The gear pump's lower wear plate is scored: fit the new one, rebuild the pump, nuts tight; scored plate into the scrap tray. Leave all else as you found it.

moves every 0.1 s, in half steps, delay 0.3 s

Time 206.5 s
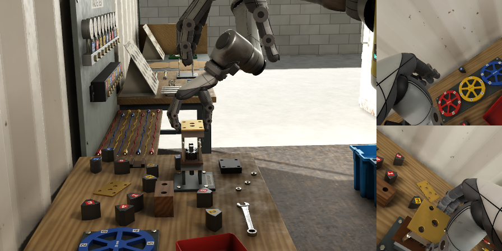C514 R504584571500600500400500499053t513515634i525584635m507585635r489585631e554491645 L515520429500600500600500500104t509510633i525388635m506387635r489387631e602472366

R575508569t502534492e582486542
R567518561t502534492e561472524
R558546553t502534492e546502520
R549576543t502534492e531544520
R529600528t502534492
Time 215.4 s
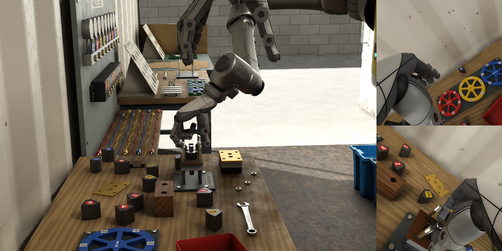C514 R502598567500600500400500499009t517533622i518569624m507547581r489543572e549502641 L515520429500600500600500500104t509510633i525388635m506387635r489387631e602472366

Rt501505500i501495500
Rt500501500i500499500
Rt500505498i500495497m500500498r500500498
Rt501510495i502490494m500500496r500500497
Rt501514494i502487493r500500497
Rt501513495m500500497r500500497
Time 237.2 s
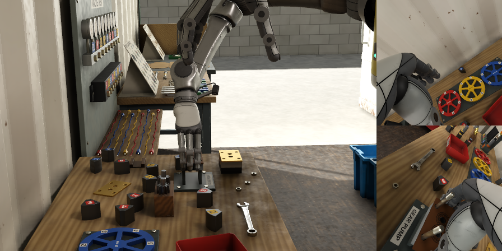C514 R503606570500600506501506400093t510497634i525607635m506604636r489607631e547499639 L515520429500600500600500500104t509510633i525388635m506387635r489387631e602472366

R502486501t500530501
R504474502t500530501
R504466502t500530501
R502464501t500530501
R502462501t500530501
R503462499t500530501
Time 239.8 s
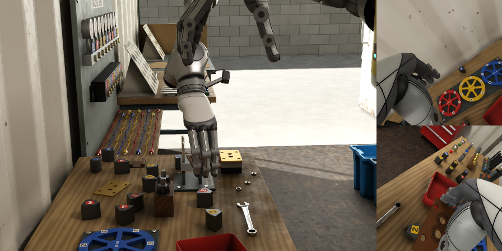C514 R509587499500600504514504401092t510497634i525607635m507604636r489607631e523486586 L515520429500600500600500500104t509510633i525388635m506387635r489387631e602472366

R511524387497492503500t498530500
R512534392497492503500t498530500
R511552404496494500500t498530501
R509564423496494500500t498530501
R504560454497494501500t498530501
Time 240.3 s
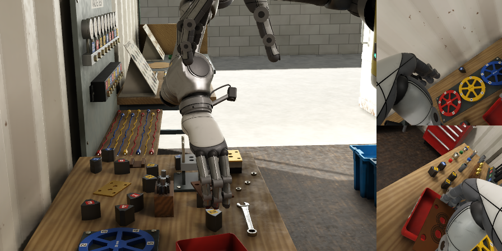C514 R512591471500600502521502402092t510497634i525607635m506604636r489607631e521493564 L515520429500600500600500500104t509510633i525388635m506387635r489387631e602472366

R501546483t498530501
R500524500t498530500
R503506503497500501500t498530500m501497500
Rt498530500
R501498503499500502500t498530501
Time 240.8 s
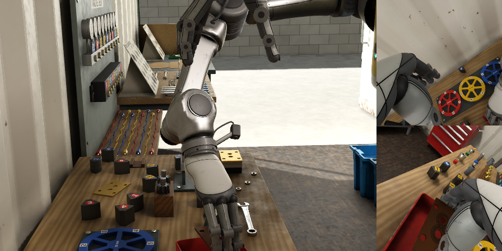C514 R513607453501600501526501403092t510497634i525607635m506604636r489607631e525511547 L515520429500600500600500500104t509510633i525388635m506387635r489387631e601472366

R501500503t498530501i499482502
R500512504t498530501
R501526507t498530500
R501538507t498530500
R502542505t498530500m499497500
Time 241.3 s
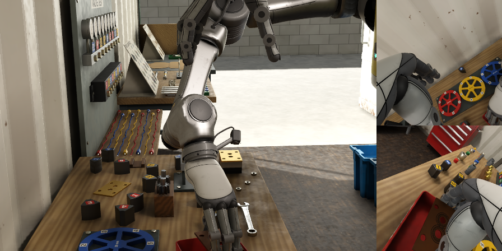C514 R513607453500600500526500403092t510497634i525606635m507604636r489607631e525513547 L515520429500600500600500500104t509510633i525388635m506387635r489387631e602472366

R503536503t498530501
R504524502t498530501
R502512501t498530501m500497500
Rt498530501r501495501
Rt498530500
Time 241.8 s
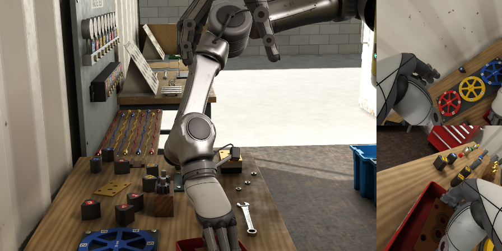C514 R513617454500600500526500403092t510497634i525606635m506604636r489607631e526520547 L515520429500600500600500500104t509510633i525388635m506387635r489387631e602472366

Rt498530500
Rt498530500r500495501
Rt498530501
R503496503t498530501
R503494503t498530501
Rt498530500
R501496503t498530500
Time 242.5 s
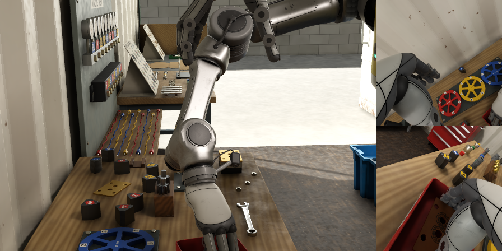C514 R513619454500600500526500403092t510497634i525606635m506604636r490607632e527522546 L515520429500600500600500500104t509510633i525388635m506387635r489387631e602472366

Rt498530500
Rt498528501i498483502r500496501
Rt499513501i499492501m500499500r500498500
Rt500499500i501500500m500500501r500499500
Ri500501500m500501500r500501500
hold
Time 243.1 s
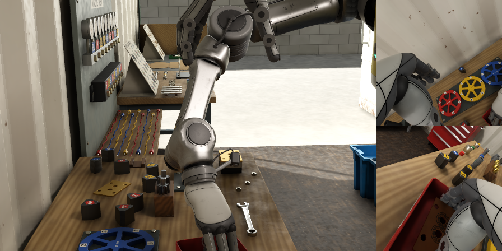C514 R513619454500600500526500403092t510497634i525607635m506604636r490607632e526522547 L515520429500600500600500500104t509510633i525388635m506387635r489387631e602472366

Rt500501500i500501500m500501499r500502500
Rt500498500i500502500m500503500r500502500
Rt499496500i500503500m500506500r499504500
Rr499503500
Rr499501500
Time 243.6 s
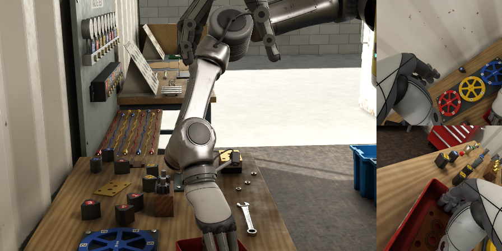C514 R513618454500600500526500403096t509495633i525609635m506606635r490609632e526522547 L515520429500600500600500500104t509510633i525388635m506387635r489387631e602472366

hold
R503486503
R503466503
R502452501
R502450501
R504464502
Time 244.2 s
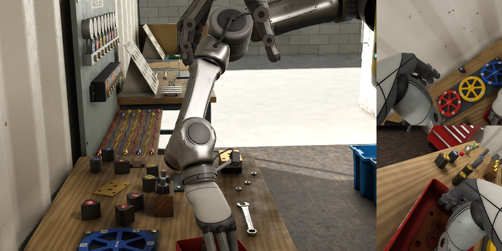C514 R513618454500600500526500403103t509491633i525611635m506611636r489611632e526521547 L515520429500600500600500500104t509510633i525388635m506387635r489387631e602472366

R503482503
hold
hold
hold
hold
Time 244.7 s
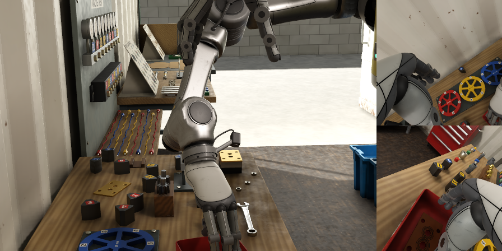C514 R513608454500600500526500403103t509491633i525611635m506611636r489611632e524513548 L515520429500600500600500500104t509510633i525388635m506387635r489387631e602472366

hold
Ri498500500m500491500r500497500
Ri495500500m499463491r499474499
Rt500499500i493501500m499443467r499443479
Ri494501499m500451450r500439452
Rt500499500i496500500m501476461r501462447
Rm501494482r502489466
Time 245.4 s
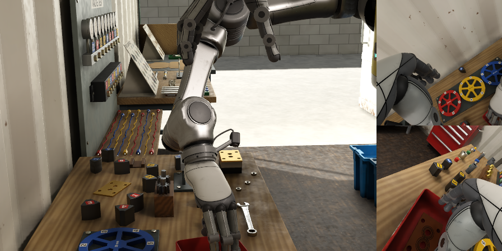C514 R513608454500600500526500403096t509491633i523611635m506596634r488603632e525513548 L515520429500600500600500500104t509510633i525388635m506387635r489387631e602472366

Rm501498493
Rm500500494r501500494
R501494503500502500500t500502501i499495501r500501496
R499474506500512500500t501506501i500491501m500500498
R494452519500526500500t502509501i500489501
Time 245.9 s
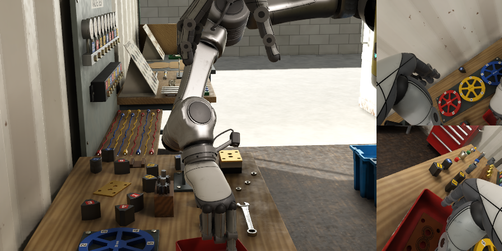C514 R513608454500600500526500403073t509490633i517611634m507547585r489542576e525513548 L515520429500600500600500500104t509510633i525388635m506387635r489387631e602472366

R476440546500544500500t501509500i500490500
R459444576500558500500i500490498
R446462596500560500500i500489494
R441484607500556500500t501503499i500496497
R437496610500552500500t501506499i500496495
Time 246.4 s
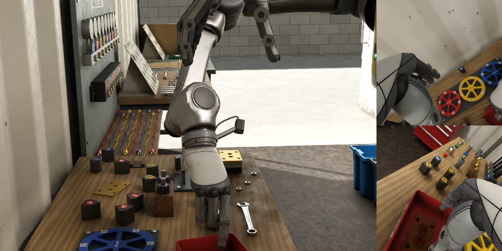C514 R510601458500600500508500400058t510499635i516599636m507547580r489543572e523501553 L515520429500600500600500500104t509510633i525388635m506387635r489387631e602472366

R437498610500552500500t502509496i500498497
R438498608502552501500t502509494i500499499
R438500608502550501500t500508500i500494499m500500499r500500499
R438498608502550501500t500499501i500500499m500500501e505476535
R437498610502552501500t500501498i500501500m500500501e505478528
